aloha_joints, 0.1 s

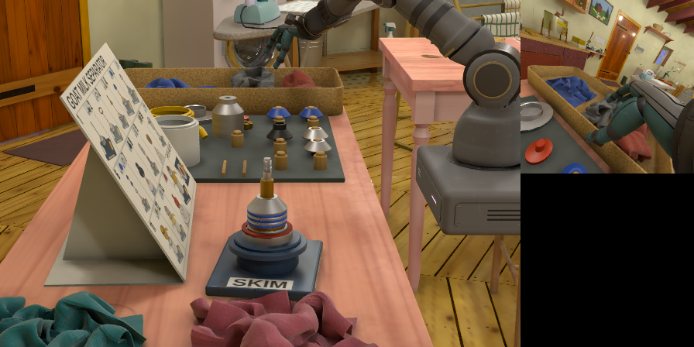R joints 18 47 -54 86 -72 -29 129, 457 -492 976, 52 -12 -85, 27 -92 29, 44, tips 12 1 104, 13 77 105, 5 37 62. Torso joints 510. Base. Camera 466 1541 1343, 1 -95 -31, -100 -1 0
[0.315, 0.824, -0.949, 1.506, -1.256, -0.503, 2.249, 0.54, 0.012, 0.001, 0.104, 0.013, 0.077, 0.105, 0.005, 0.037, 0.062, 0.510, 0.000, 0.000, 0.000]

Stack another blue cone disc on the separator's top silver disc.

[0.412, 0.791, -0.804, 1.499, -0.970, -0.314, 1.869, 0.54, 0.013, 0.001, 0.104, 0.013, 0.077, 0.105, 0.005, 0.037, 0.062, 0.510, 0.000, 0.000, 0.000]
